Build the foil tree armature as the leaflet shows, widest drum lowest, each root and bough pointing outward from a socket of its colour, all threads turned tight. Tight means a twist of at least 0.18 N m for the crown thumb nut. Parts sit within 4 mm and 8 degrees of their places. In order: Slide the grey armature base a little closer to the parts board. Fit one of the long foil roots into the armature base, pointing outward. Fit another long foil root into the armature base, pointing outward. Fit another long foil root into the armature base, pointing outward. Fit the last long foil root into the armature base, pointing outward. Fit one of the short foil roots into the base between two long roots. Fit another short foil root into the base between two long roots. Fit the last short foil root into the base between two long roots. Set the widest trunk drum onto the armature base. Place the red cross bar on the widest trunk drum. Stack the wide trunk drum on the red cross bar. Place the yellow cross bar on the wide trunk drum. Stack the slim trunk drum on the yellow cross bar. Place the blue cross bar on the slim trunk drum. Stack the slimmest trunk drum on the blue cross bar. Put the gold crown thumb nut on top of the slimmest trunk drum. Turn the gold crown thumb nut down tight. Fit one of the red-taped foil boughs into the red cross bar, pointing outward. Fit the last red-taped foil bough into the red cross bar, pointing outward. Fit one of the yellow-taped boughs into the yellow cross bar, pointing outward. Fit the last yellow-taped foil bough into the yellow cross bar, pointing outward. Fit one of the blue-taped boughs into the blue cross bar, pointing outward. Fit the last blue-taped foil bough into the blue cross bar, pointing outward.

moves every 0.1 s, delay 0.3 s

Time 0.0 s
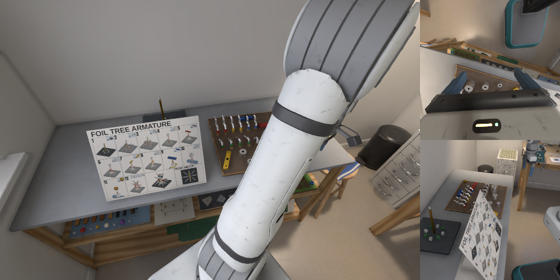C546 R586641364501600500419501442110e535528307

hold
B500500498
B499500491
B499500481
B498500468
R501500499 B498500454
B497500442
B497500430
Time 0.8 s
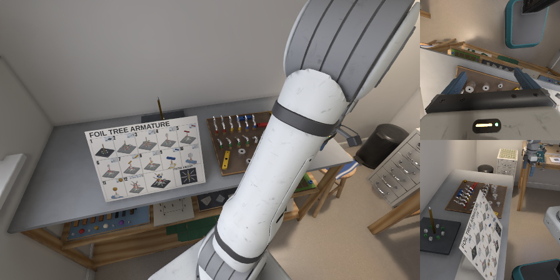C546 R586641364501600500418501442110e535528308

B497500420
R501500500 B496501410
B496501400
B495502391
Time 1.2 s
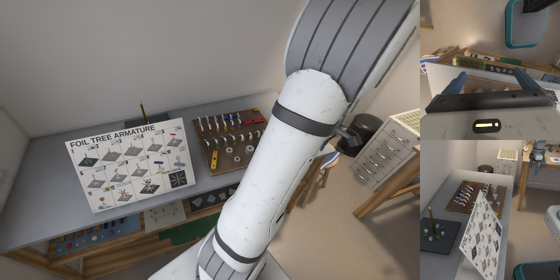C546 R586641363501600500418501442110e536528307

B495502385
R500500499500501500500 B496501379
B495503378
B494504376
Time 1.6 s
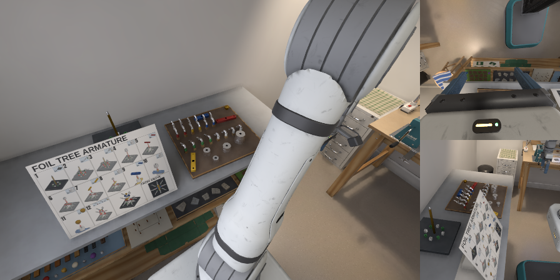C546 R586641363501600500418501442110e536528307

R500499498 B496503375
B496504375
B494508383
B496505392
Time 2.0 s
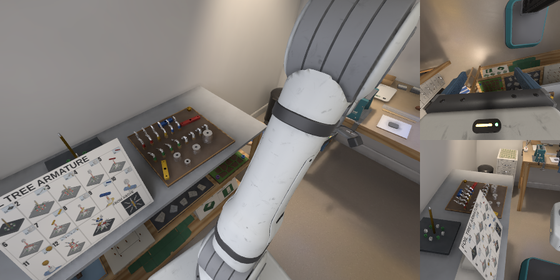C546 R586641363501600500418501443110e536528308

B499503398
B494509412
R498496493 B494508422
B495504432
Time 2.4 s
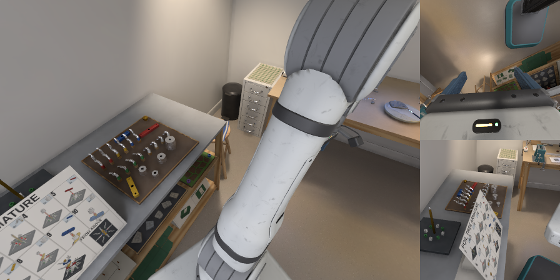C546 R587640364501600501418501443110e536527310

B495506439
R499500499 B495508448
R498497496 B497506456
R500502504500499500500 B498506464
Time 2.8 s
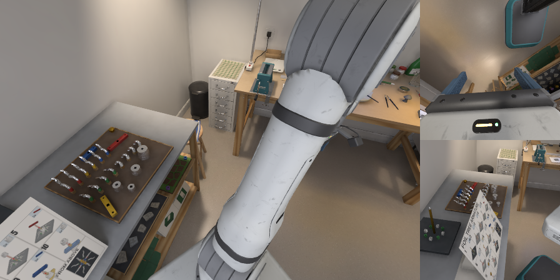C547 R586642362500600500418500443110e534528306

B498508477
B501507489
R499500502 B505507502
R499501504 B511507517
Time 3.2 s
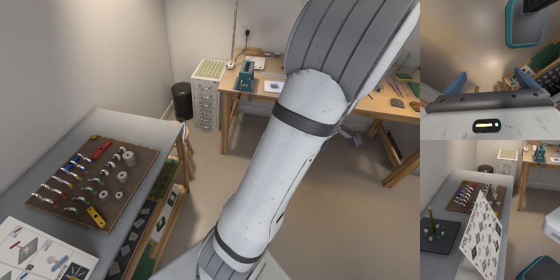C546 R586642363500600500418500442110e535528307

B517508534
R499500500 B523508549
B528508559
B533507567
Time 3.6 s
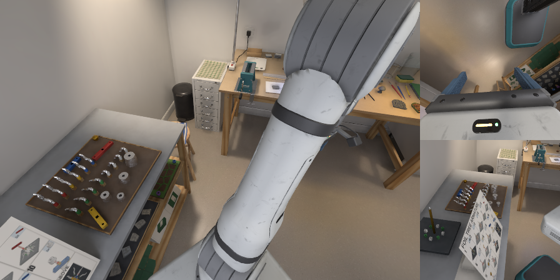C546 R586641364500600501418501442110e536528307

R499500500 B536506575
R499500500 B539506584
B540506590
B539505594
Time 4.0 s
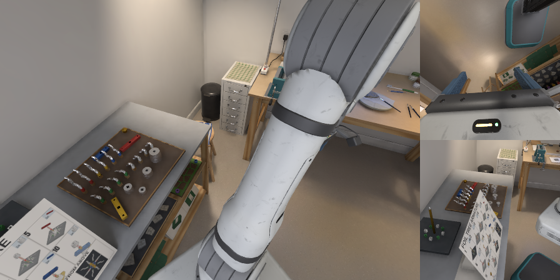C546 R585641364501600501419501442110e537528306

R500500501 B538506596
B536507591
B533507586
R501500499 B529507576
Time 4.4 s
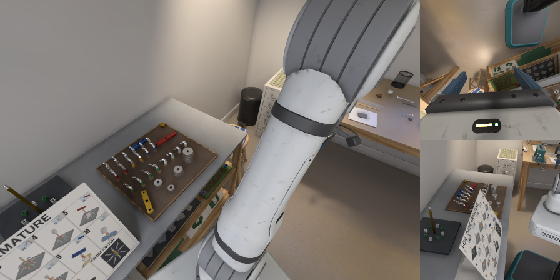C546 R585641364501600500418501442110e535528307

B525509562
R499499499 B520509547
B514509533
B509510518
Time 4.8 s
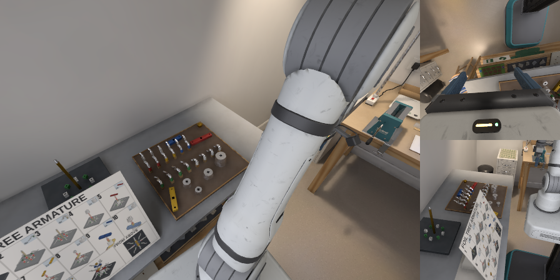C546 R585641364501600500419501442110e537528306

R500500499
hold
hold
hold
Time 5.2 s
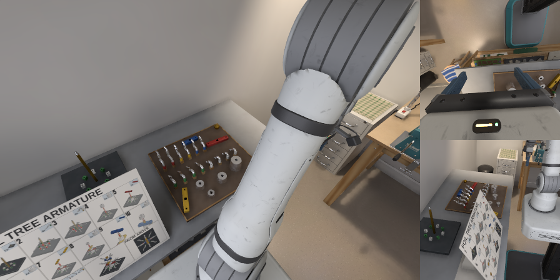C546 R585641364501600500419501442110e535528307

R486503502498503501500 B500500500
R474506502496506501500
R457509504494508502500
R448511505493510502500
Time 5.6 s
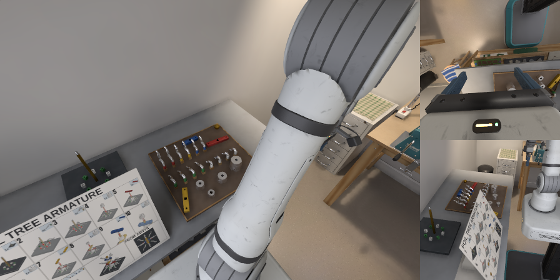C546 R586641364501600501418501442110e536528307

R443512505492512503500
R442512505491512503500
R441512505491512503500
R441513505492512503500
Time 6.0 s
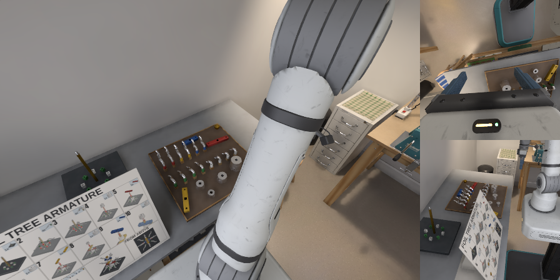C546 R568645365498600492412494453110e531527309

R441513505492512503500
R441513505492512503500
R441513505492513502500
R441513505492513502460
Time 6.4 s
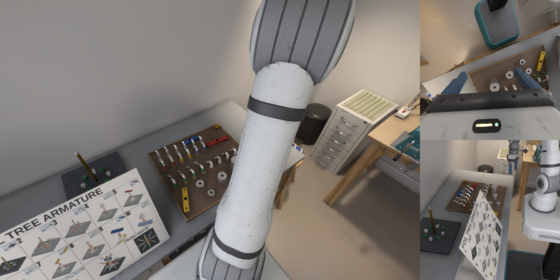C546 R544651367492598481406487470110e526528315

R441512505492512502460
R441512505492512503460
R441512505492513502460
R441512505492513502460
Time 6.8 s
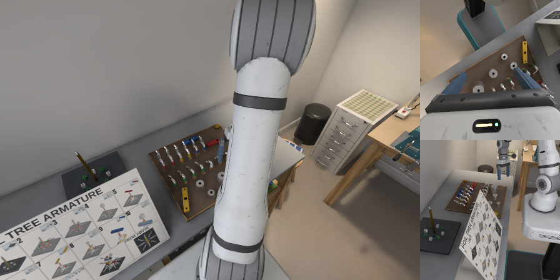C546 R521656369486595472402482488110e520530323

R440513506492512502460
R440513506492512502460
R441512505492513502460
R441512505492513502500
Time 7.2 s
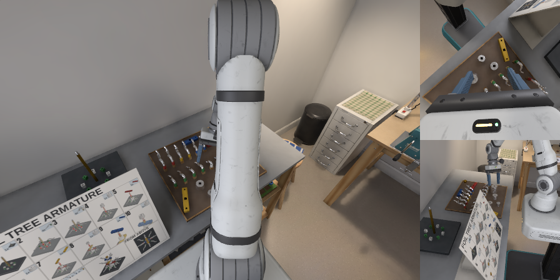C546 R497661370479591465402480507074e512535331

R441512505493513502500
R440512506493512502500
R440512506493512501500
R441513506492513501500
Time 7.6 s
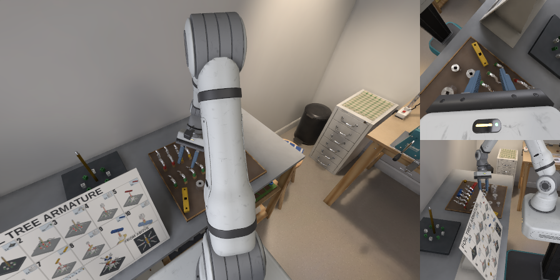C546 R473666372472587459405481525038e502541340

R441513506492513502500
R441512505492513502500
R440512505493513502500
R440512505493513501500
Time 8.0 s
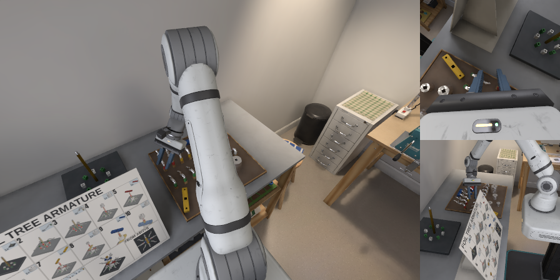C546 R450671374464582455411484543030e491548346

R440512506493513501500
R441512506492513501500
R441512506492513502500
R441512506493513502500
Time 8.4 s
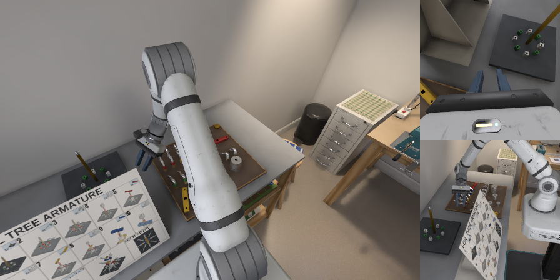C546 R426676375455577454420489559030e479557350

R441512506493513502500
R443512505493513501500
R453510505495510501500
R466507504497508501500
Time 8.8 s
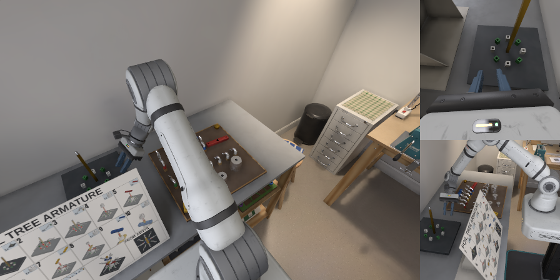C546 R402681377446571454431495573030e467567352

R482503503498505501500
R493500501
hold
hold
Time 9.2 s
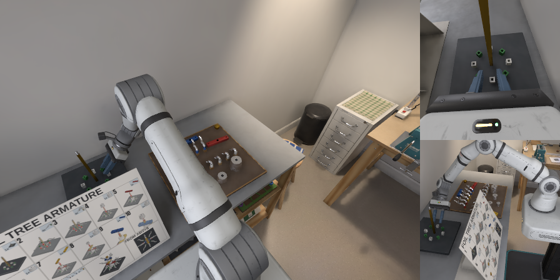C546 R385685378440567456441500581030e459576353

hold
R495501497
R489502493
R484503489500499500500
R483503488
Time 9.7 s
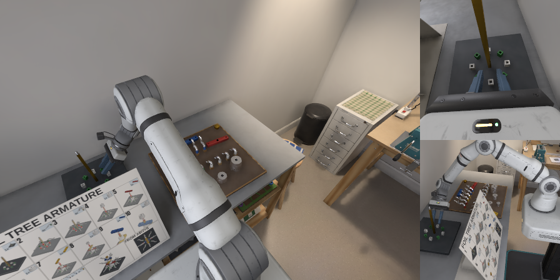C546 R384684378440567457442500581030e458577353

R485502489
R488501491
R492501494
hold
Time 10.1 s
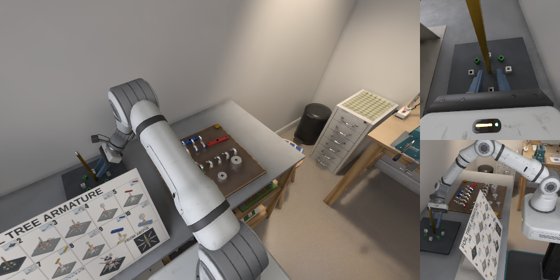C546 R379686374440567456441501581030e454578351

R499500499
hold
R500499500500500501470
hold
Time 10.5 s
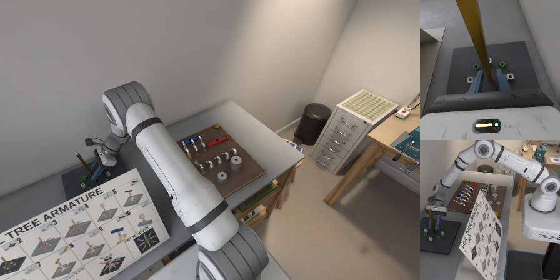C546 R375686372440567456441501581030e452579349

R500500500
hold
hold
hold
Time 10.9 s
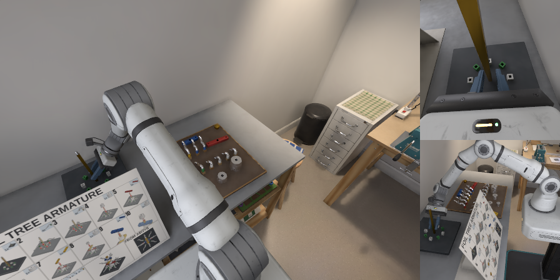C546 R375686372440566456441500581021e452579349

R499500501500500499500
hold
hold
hold
R503500500
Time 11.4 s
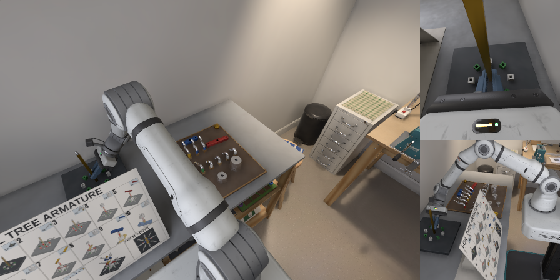C546 R375686371439567456441499581010e452579349

R507500499
R511500497
R515500496
R518500495
R520499494
R521499493
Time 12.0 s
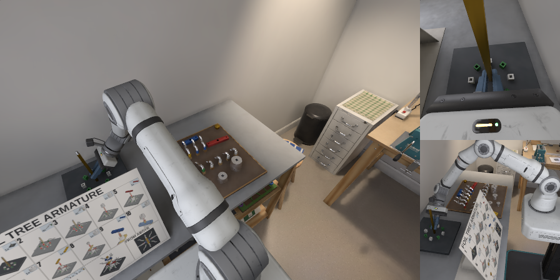C546 R377686371439567457441499581010e454578349

R522499492
R521498491
R520498490
R517498490
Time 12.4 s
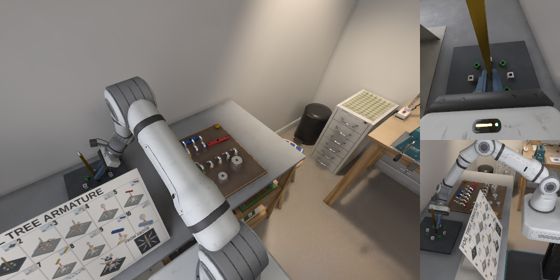C546 R380686370439567458442499582010e455576349

R514498491
R508498492
R503498494
R500498496
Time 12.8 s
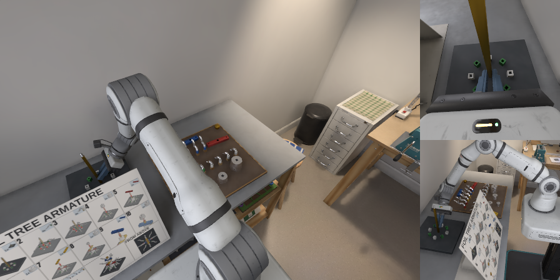C546 R384687370438567459443499582010e457574349

R498498496
hold
hold
R500499499500500500500
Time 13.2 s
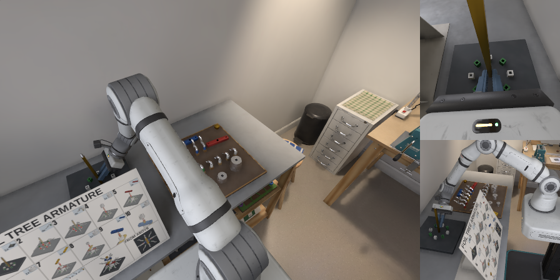C546 R384687370439567458442499582010e456574349

hold
hold
hold
R500499499500500500518
hold
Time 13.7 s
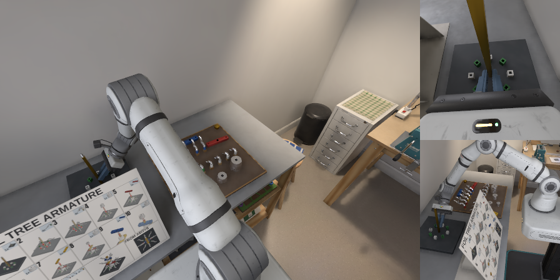C546 R384687370440568458442499582010e456574349

hold
R500500500
hold
hold
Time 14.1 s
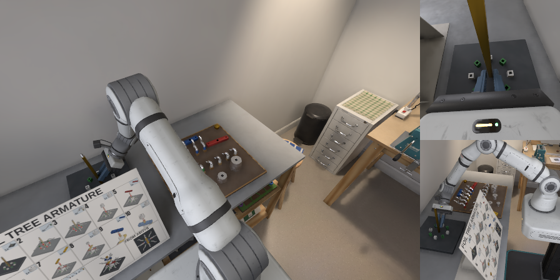C546 R384686370439568458442499582019e456574349

hold
R504496502499499501500
R509493505499498501500
R513491508500497500500
R515491509501496500500
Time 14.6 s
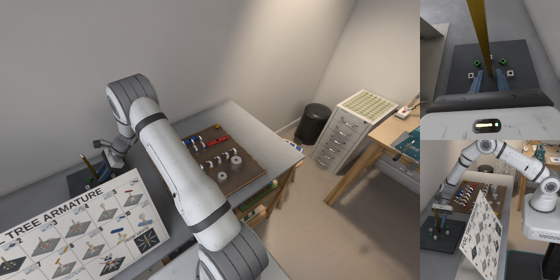C546 R384686370440568458442499582028e456574349

R520492507503491500500
R528493504505483500500
R538495499506476499500
R546496496507473499500
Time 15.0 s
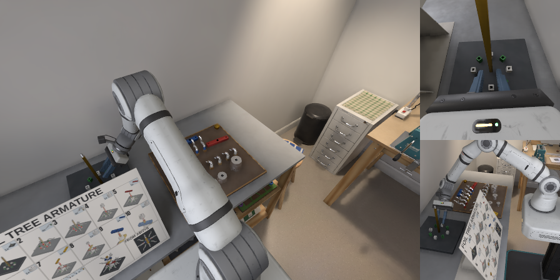C546 R388684373441567456439499579028e459573351

R551497493507471499500
R552498491507470499500
R553499490507470499500
R553499491507470499500
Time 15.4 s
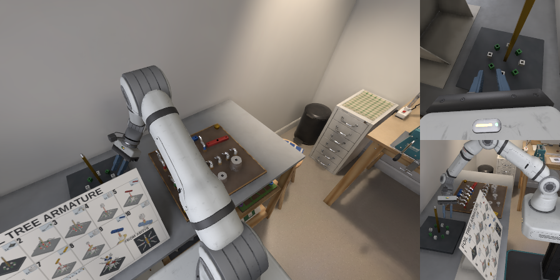C546 R405681373458572445417493555028e463571352

R554498491507470498500
R554498491507470498500
R553498491507470498500
R552498492506470498500
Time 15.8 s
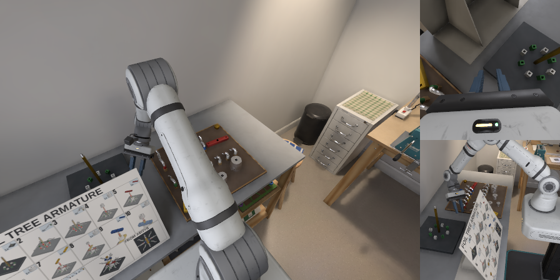C546 R426681370483578440402490516028e468566352

R550498493506470498500
R548499494506470498500
R540499494505472498500
R529499496505475498500
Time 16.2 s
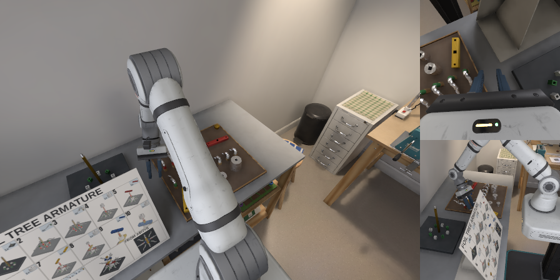C546 R447680367508584446403493475028e472559349

R516502498504482499500
R507507499502489499500
R502507499
hold
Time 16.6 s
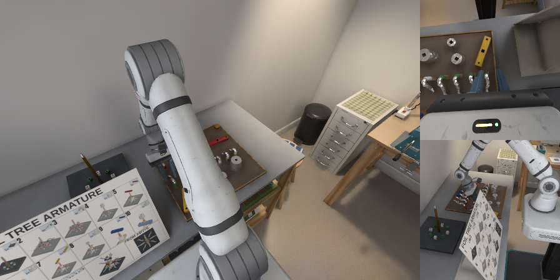C546 R461680365527587459419498442028e474553344

hold
hold
hold
R503506501500499500500
